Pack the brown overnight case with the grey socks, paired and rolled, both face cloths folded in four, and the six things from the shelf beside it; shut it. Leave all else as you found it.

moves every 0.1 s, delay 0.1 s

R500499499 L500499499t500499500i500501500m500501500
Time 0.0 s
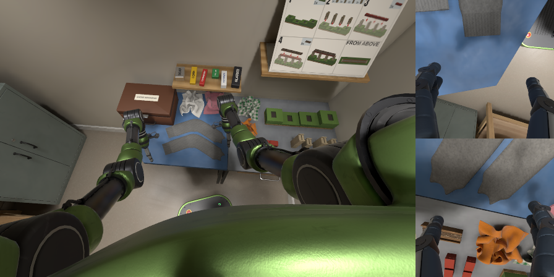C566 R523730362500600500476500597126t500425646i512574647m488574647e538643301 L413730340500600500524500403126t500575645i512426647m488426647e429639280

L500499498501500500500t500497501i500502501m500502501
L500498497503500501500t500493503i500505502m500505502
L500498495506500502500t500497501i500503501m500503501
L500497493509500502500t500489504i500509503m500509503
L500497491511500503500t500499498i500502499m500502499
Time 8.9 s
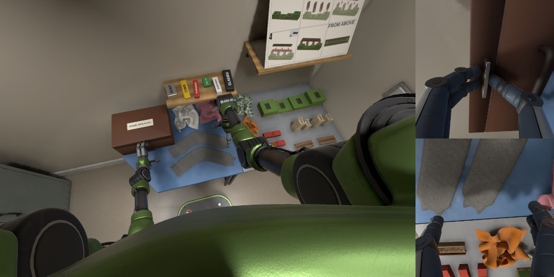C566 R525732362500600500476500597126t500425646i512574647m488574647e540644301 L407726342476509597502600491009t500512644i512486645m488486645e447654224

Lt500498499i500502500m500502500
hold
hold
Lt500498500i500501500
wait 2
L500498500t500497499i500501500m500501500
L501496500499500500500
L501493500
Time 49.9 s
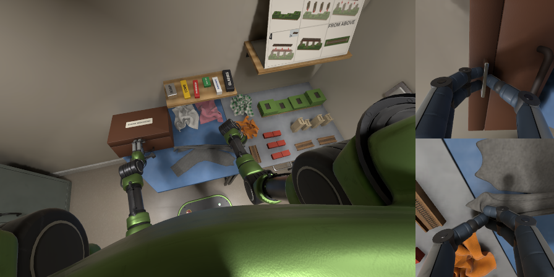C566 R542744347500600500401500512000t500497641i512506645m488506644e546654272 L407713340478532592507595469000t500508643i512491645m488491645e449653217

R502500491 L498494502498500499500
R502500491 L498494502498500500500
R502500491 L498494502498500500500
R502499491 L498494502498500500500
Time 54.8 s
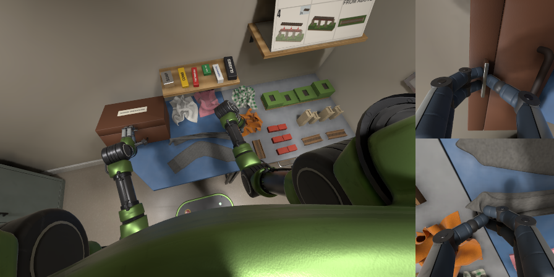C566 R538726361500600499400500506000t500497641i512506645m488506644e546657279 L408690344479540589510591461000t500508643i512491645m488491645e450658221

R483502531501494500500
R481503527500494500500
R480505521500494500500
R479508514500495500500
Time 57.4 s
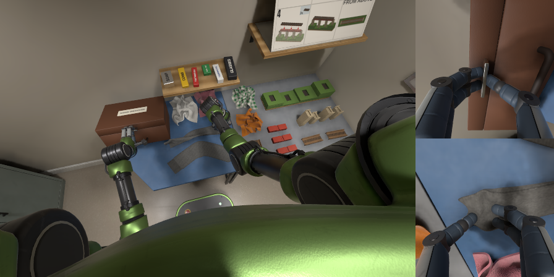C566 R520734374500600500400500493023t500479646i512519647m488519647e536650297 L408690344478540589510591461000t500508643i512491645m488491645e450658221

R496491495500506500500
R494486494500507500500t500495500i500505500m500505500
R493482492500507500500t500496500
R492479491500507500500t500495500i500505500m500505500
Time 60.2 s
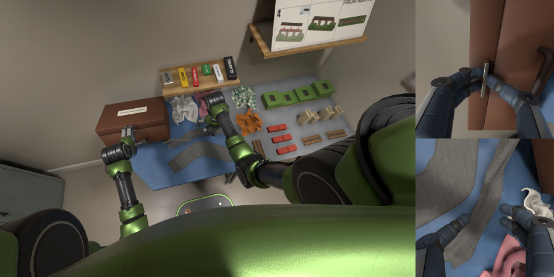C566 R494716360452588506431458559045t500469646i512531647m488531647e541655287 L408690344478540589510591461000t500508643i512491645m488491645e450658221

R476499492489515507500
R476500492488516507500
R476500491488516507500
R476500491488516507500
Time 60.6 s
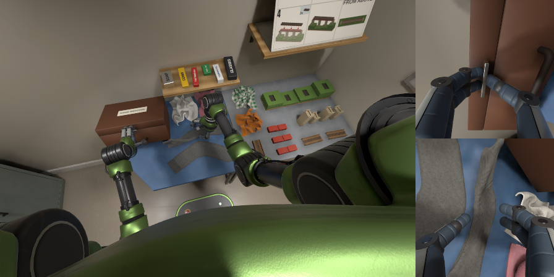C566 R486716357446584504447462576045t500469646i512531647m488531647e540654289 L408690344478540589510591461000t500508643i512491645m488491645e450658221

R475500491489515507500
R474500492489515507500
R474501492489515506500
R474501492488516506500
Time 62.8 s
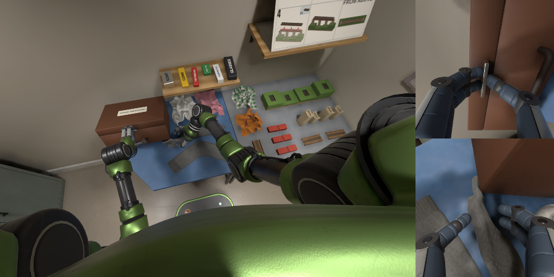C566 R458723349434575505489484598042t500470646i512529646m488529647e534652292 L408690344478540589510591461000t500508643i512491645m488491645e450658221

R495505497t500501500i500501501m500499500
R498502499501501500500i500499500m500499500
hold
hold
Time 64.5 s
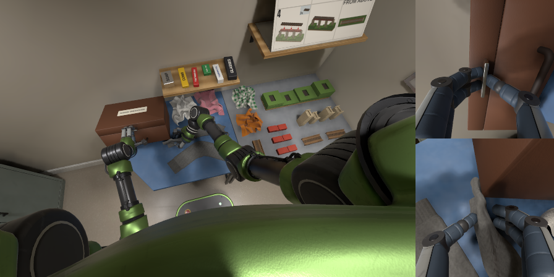C566 R456726349434575506490484598019t500483644i512518646m488519646e533651293 L408690344478540589510591461000t500508643i512491645m488491645e450658221

Rt500496502i500501501m500501501
Rt500506498i500494499m500494499
Rt500512495i500489497m500489497
Rt500517492i500486495m500486495
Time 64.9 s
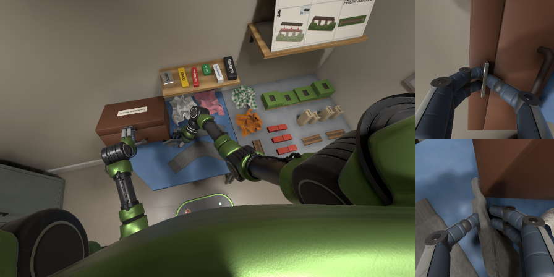C566 R456726349434575506490484598012t500486643i512515645m488515645e533651293 L408690344478540589510591461000t500508643i512491645m488491645e450658221

Rt500516492i500486494m500486494
Rt500515493i500487495m500487495
Rt500516492i500486494m500485494
Rt500516492i500486494
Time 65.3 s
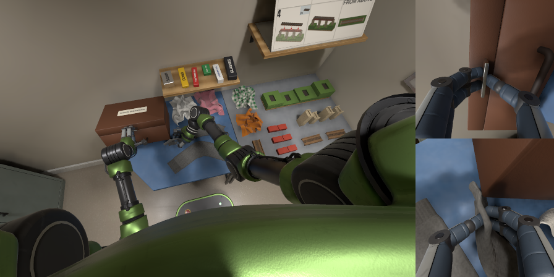C566 R456726349434575506490484598000t500493641i512509644m488510644e533651293 L408690344478540589510591461000t500508643i512491645m488491645e450658221

Rt500516491i500485493m500485493
Rm500485493
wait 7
R501500499
R501501498
R502501498
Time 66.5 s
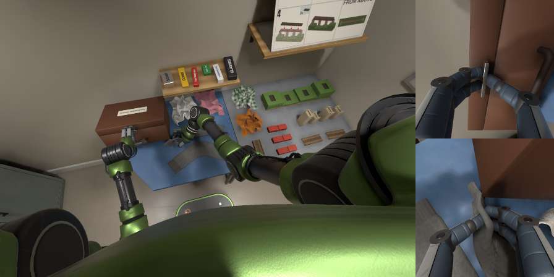C566 R456726349434575506490484598000t500495640i512508644m488509644e533651293 L408690344478540589510591461000t500508643i512491645m488491645e450658221

R502502497
R502503497
R502504497
R502504497
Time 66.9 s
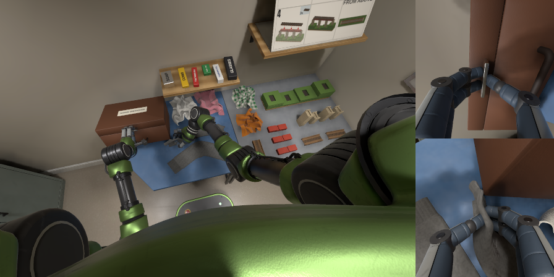C566 R456726348434575506490484598000t500495640i512508644m488508644e533651293 L408690344478540589510591461000t500508643i512491645m488491645e450658221

R503505497
R503505497m500485493
R504505496
R504506496
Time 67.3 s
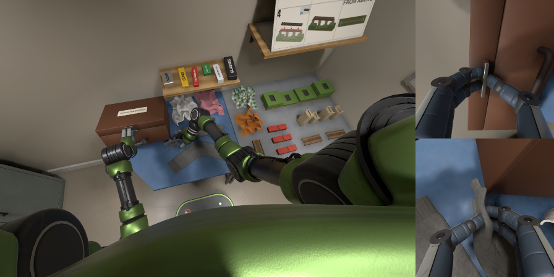C566 R457728348434575506490484598000t500495640i512508644m488508644e533651293 L408691344479541589510591461000t500508643i512491645m488491645e450658221

R504506496
R504507496 L499497501
R504507496
R503505497i500484493 Li500516492m500518492
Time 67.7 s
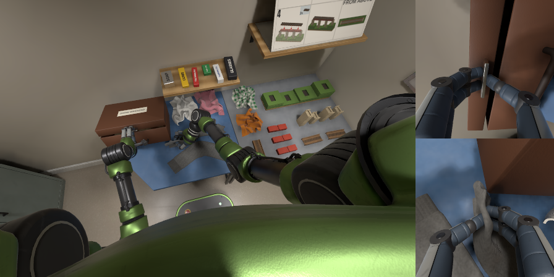C566 R458729347434575506490484598000t500495640i512509644m488508644e534652292 L408690344478540589510592461000t500508642i512491645m488491645e450658221

R503503498t500516492i500483492m500484493
R503504497
R503504496
R503504496t500516491i500482491m500483492
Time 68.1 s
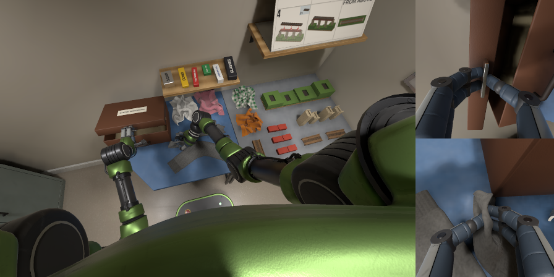C566 R458731346434575506490484598000t500496641i512510645m488509645e534652292 L408690344478540589510592461000t500508642i512491645m488491645e450658221

R503504496i500481491
R503504497
R503503497
R503502497t500517491
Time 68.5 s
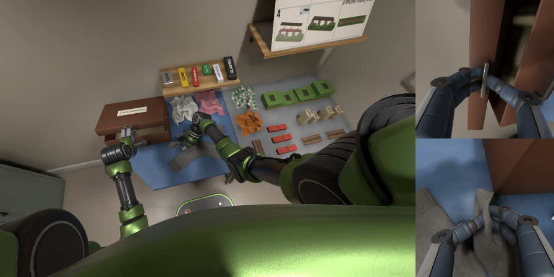C566 R460727345434575506491484598000t500496641i512510646m488509645e535646292 L409684344479540589510592461000t500508642i512491645m488491645e451652221

hold
hold
Rt500517490m500482492
Ri500479490
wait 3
R503500498
R504500499
R505501499
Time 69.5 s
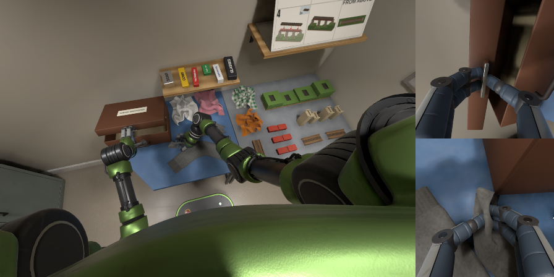C566 R460728345434575506491484598000t500496641i512511646m488509645e535646292 L409684344479540589510592461000t500508642i512491645m488491645e451652221

R506501499
R506500499499499500500
R507500499
R507500499
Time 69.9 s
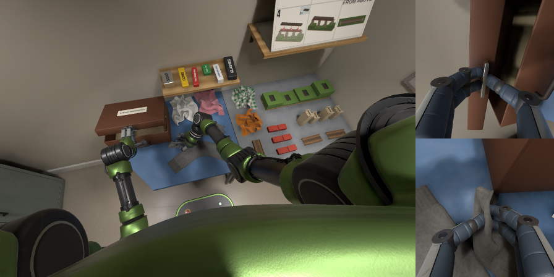C566 R461728345434575506491484598000t500496641i512511647m488509645e535646292 L409684344479540589510592461000t500508642i512491645m488491645e451652221

R507501499m500481491
R507501499
R508501499
R508500499
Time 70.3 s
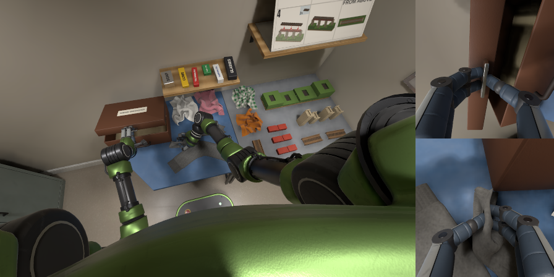C566 R462728346434575506490484598000t500496641i512512647m488509645e535646292 L409684344479540589510592461000t500508642i512491645m488491645e451652221

R509500499
R509500499
R509501499 Lm500519491
R509501499i500477488
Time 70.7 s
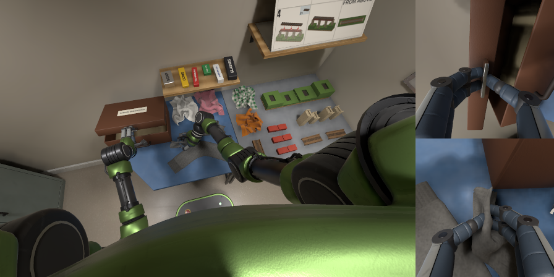C566 R463727346434575506490484598000t500496641i512512647m488509645e536646292 L410684344479540589510592461000t500508642i512491645m488491645e451652221

R510501499
R510500499
R500500499500500500500 L501498499500500500500
hold
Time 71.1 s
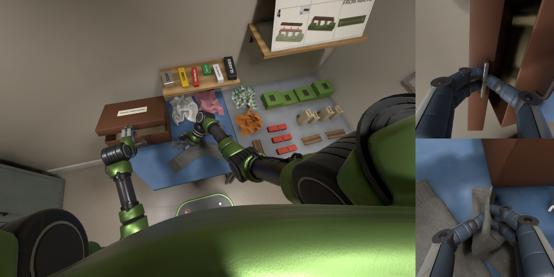C566 R464727347433574506490484598000t500496641i512512647m488509645e536646292 L410684344479540589510592461000t500508642i512491645m488491645e451652221

hold
hold
hold
hold
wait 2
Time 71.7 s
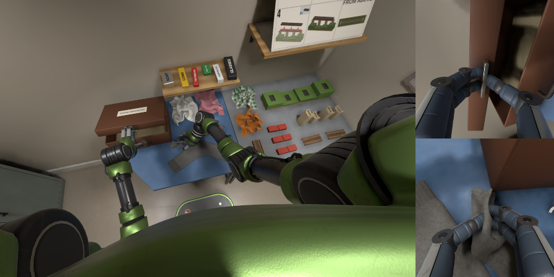C566 R462733347434575505490484598000t500496641i512511647m488509645e535652293 L409689343479540589510592461000t500508642i512491645m488491645e451658220

hold
hold
hold
hold
hold
hold
hold
hold
hold
hold
hold
hold
hold
hold
hold
hold
hold
hold
hold
hold
hold
hold
hold
hold
hold
hold
Li500515493m500519490
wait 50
R504498499
hold
R505498499
R506498499
R507498499
R508498499
R508498498
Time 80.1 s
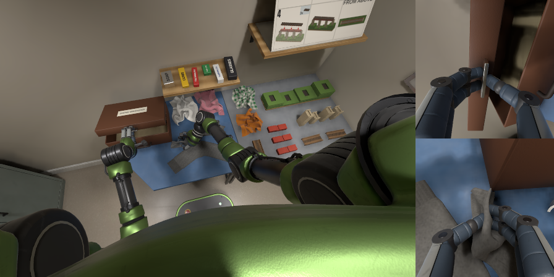C566 R463733347434575506490484598000t500496641i512511647m488509645e535652292 L409689343479540589510592461000t500508642i512491645m488491645e451658220

R509497498
R509497498
R510497498
R510498498t500518490
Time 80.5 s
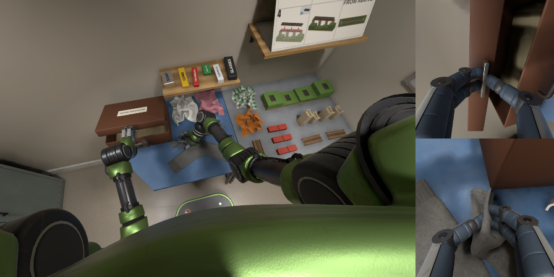C566 R464732347433574506490484598000t500496641i512512647m488509645e536652292 L409689343479540589510592461000t500508642i512491645m488491645e451658220

R510498498
R511498498
R511498498t500518489i500476488
R511498498m500480491
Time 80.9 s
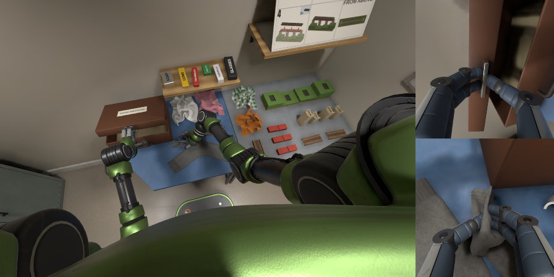C566 R465732348433574506490484598000t500496642i512512648m488509645e537652291 L409689343479540589510592461000t500508642i512491645m488491645e451658220

R511498498
R512498498m500480490
R512498498t500519488
R512498498
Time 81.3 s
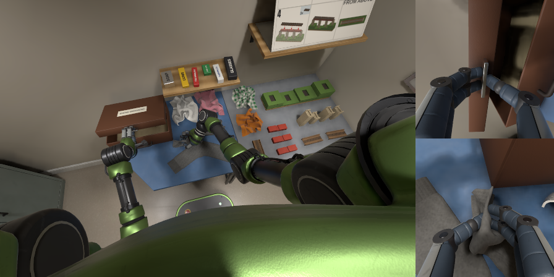C566 R466731348433574506490484598000t500496642i512513648m488508646e537653291 L409689343479540589510592461000t500508642i512490645m488491645e451658220

R500500499500500500500 L501498499500500500500
hold
Ri500475487
Rm500480490
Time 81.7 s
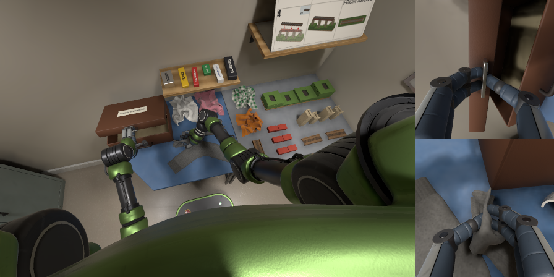C566 R465731348433574506490483598000t500496642i512511648m488508646e537652292 L410688343479539590510592462000t500508642i512490645m488491645e451658220

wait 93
R504498499
R504497500
R503496501
R502496502
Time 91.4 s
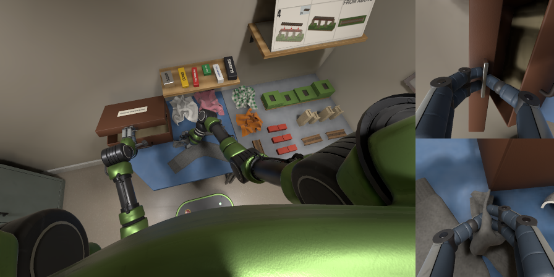C566 R465731348433574506490483598000t500496642i512511647m488508646e537652292 L410688343479539590509592462000t500508642i512490645m488491645e451658219

R502495502
R502495502
R502495502500499499500
R501495503
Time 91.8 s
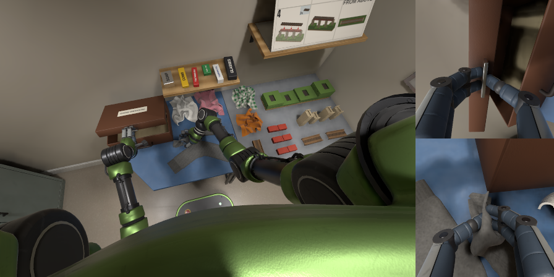C566 R464730349433574506490483598000t500496642i512510647m488508646e536652292 L410688343479539590509592462000t500508642i512490645m488491645e451658219

R501495503
R501495503
R501494503
R500494504499500500500
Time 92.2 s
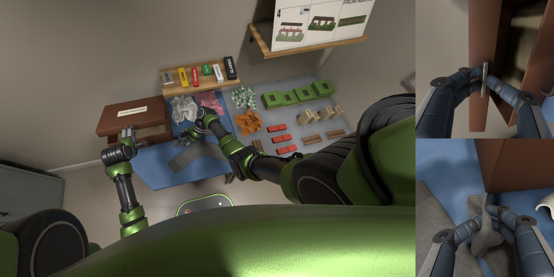C566 R464729351434575505489484598000t500496642i512510647m488508646e535652294 L410688343479539590510592462000t500508642i512490645m488491645e451658220

R500494504
R500495504
R500495504
R499494505
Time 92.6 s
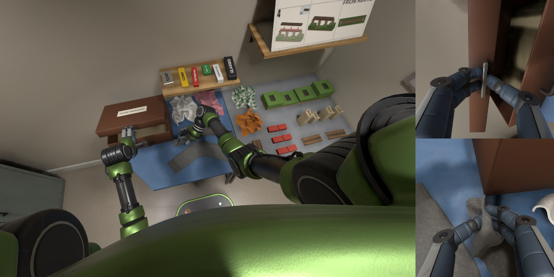C566 R463728352434575505489485598000t500496642i512509647m488508646e535651295 L410688343479539590510592462000t500508642i512490645m488491645e451658220

R499494505
R499494505
R500495504
R500495504
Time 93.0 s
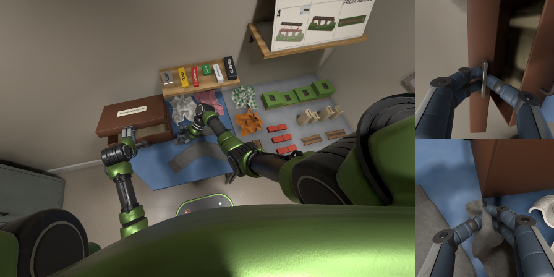C566 R463727353434575505489485598000t500496642i512509647m488508646e534650296 L410688343479539590510592462000t500508642i512490645m488491645e450658220

R500495504
R500494503
R501494503
R502494503
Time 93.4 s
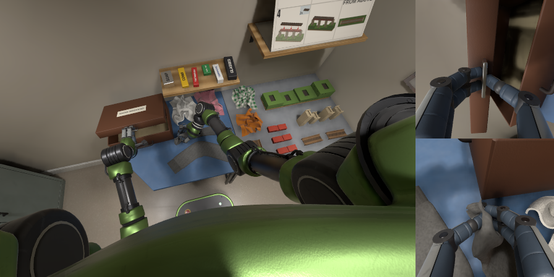C566 R463726355434575505489485598000t500496642i512508647m488508646e534650297 L410688343479539590510592462000t500508642i512490645m488491645e450658220

R503494503
R503494503
R504494503
R505495503
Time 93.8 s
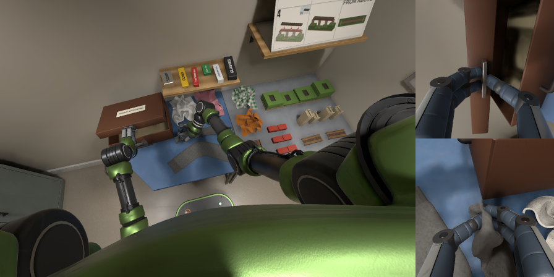C566 R463725356434575505489485598000t500496642i512508647m488508646e534649298 L410688343479539590510592462000t500508642i512490645m488491645e451658220

R506495503501500500500
R506494502
R506494502
R507494502
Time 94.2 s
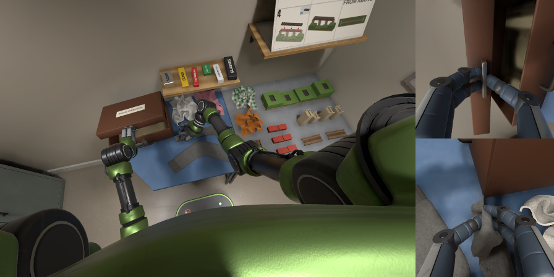C566 R465724356434575505489484598000t500496642i512509647m488508646e535650298 L410688343479539590510592462000t500508642i512489645m488492644e451658219

R507495501
hold
R505497500
R504497500
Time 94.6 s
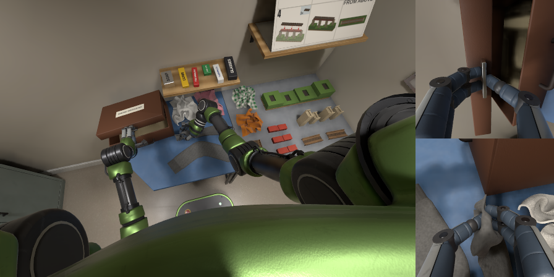C566 R466723357434575505489484598000t500496642i512509647m488508646e535650297 L410688343479539590510592462000t500508642i512489645m488492644e451658219

hold
hold
Li500518492
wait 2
R502497499
R500498499
R497499499
R495500499
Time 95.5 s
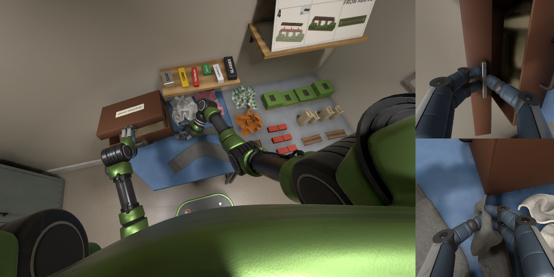C566 R466723357434575505489484598000t500496642i512509647m488508646e535650297 L410688343479539590510592462000t500508642i512489645m488492644e451658219

R494501499
R492501499
R491501500
R491500500
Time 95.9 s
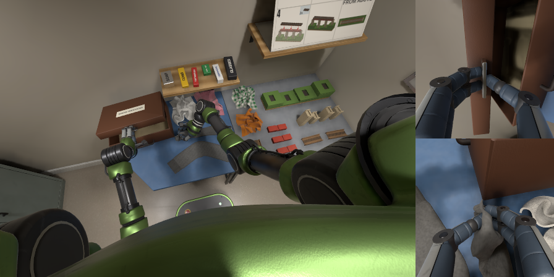C566 R463724357434575505489484598000t500496642i512508646m488508646e534649299 L410688343479539590510592462000t500508642i512489645m488492644e451658220

R492500500
R494500499
hold
R499498500
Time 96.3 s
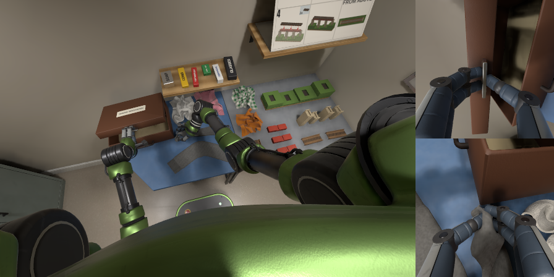C566 R460725357434575505489484598000t500496642i512508646m488508646e532648300 L410688343479539590510592462000t500508642i512490645m488491644e450658220

hold
hold
Lm500517492
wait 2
R500499500
R500500499 L499500500499500500500
R500501499 L499500501
R500502499 L499499501498500500500
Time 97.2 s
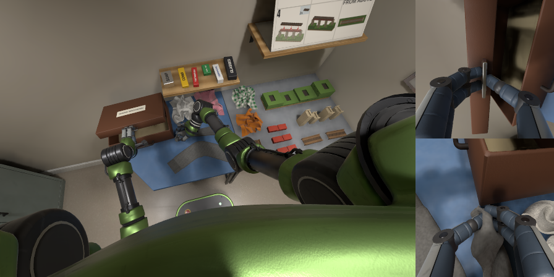C566 R460725357434575505489484598000t500496642i512508646m488508646e532648300 L410688343479539589510592462000t500508642i512490645m488491645e450658220

R500503499 L499499501
R500504499 L499499502498500500500
R500504499 L498499502498499499500
R500504499 L498499502498499499500
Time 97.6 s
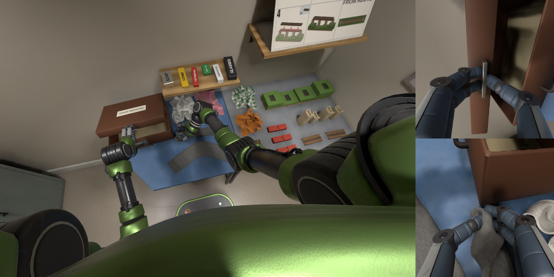C566 R460727357434575505489484598000t500496642i512508646m488508646e531648301 L410688344479541589509591460000t500508642i512490645m488491645e450658221

R500504499 L498499502
R500504498 L499500502498500500500
R500504498 L499499502497500500500
R501504498
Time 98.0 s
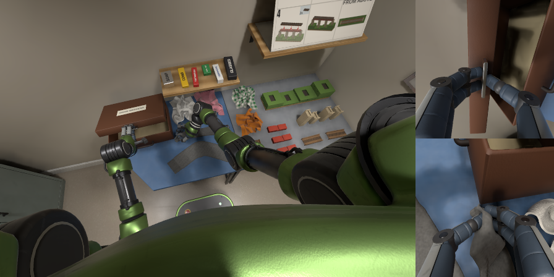C566 R460728357434575505489484598000t500496642i512508646m488508646e531647301 L410687345479542588510591459000t500508642i512490645m488491645e449658222

R501504499 L498499502
R500503499 L498500502498500500500
R500502499 L498500502
R500501499 L499500501498500499500
